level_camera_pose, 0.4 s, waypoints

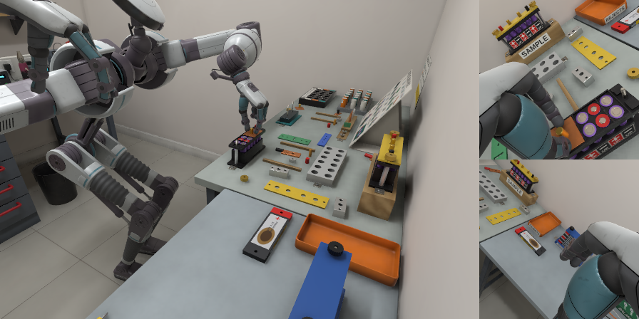R -299 135 498, 1 100 0, 98 -1 -19, 119, tips 21 -14 152, 30 130 154, 6 130 155. L 55 392 943, -1 100 -2, -81 0 58, 7, tips 21 -39 153, 24 -77 155, 9 -55 80. Base. Camera 1296, 1 49 87, 100 -2 0
R425534375501600500598499481119t500500500i500500500m500500500 L514598486499600498419500558007t500500500i500500500m500500500 B500500500

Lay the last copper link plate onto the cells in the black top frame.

L514596486499600498419501558010t500502500i500498500m500500509
